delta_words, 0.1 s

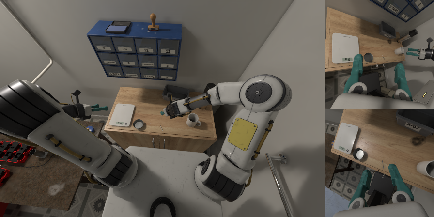R 23 633 395, -28 86 42, 88 5 48, 40. L -333 536 361, 57 58 57, 82 -39 -43, 72. Camera 903, 0 83 55, 100 0 0

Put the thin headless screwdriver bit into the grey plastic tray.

R left 29 down 7 near 4 tipnear 2 cw 3 tipright 3 L right 0 tipaway 0
